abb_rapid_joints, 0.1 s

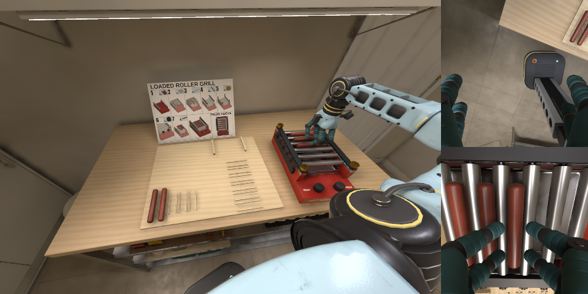R joints 60 104 -64 91 -83 86 11, 334 -599 141, 0 0 -100, -92 39 0, 23, tips 19 -18 131, 19 20 130, -19 19 131, -19 -19 131. L joints 6 126 22 106 134 -103 116, 350 338 388, 0 0 -100, 0 -100 0, 112, tips 19 66 131, 19 -66 131, -19 -66 131, -19 66 131. Torso joints 719. Base. Head -28 46. Camera 123 -40 561, 61 -33 -72, -48 -88 0
T_ROB_R: MoveAbsJ [59.8,104.0,-64.1,90.9,-83.4,86.1,11.1], vmax, fine, tool0;
T_ROB_R: g_MoveTo 22.6;
T_ROB_R: Set_thumb [18.7,-18.4,130.7];
T_ROB_R: Set_index [18.6,20.4,130.5];
T_ROB_R: Set_middle [-18.6,19.1,130.8];
T_ROB_R: Set_ring [-18.6,-19.2,130.7];
T_ROB_L: MoveAbsJ [6.3,126.4,21.9,105.6,134.0,-103.1,116.3], vmax, fine, tool0;
T_ROB_L: g_MoveTo 111.7;
T_ROB_L: Set_thumb [18.6,66.1,131.1];
T_ROB_L: Set_index [18.6,-66.1,131.0];
T_ROB_L: Set_middle [-18.6,-66.1,131.0];
T_ROB_L: Set_ring [-18.6,66.1,131.0];
Set_torso [719.0];
Set_base [0.0,0.0,0.0];
Set_head [-28.4,45.8];

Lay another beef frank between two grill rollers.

T_ROB_R: MoveAbsJ [64.0,104.5,-63.6,100.1,-84.0,89.6,13.7], vmax, fine, tool0;
T_ROB_R: g_MoveTo 24.1;
T_ROB_R: Set_thumb [18.7,-20.0,130.6];
T_ROB_R: Set_index [18.6,20.7,130.4];
T_ROB_R: Set_middle [-18.6,19.5,130.7];
T_ROB_R: Set_ring [-18.6,-19.5,130.6];
Set_base [0.0,-0.1,0.0];
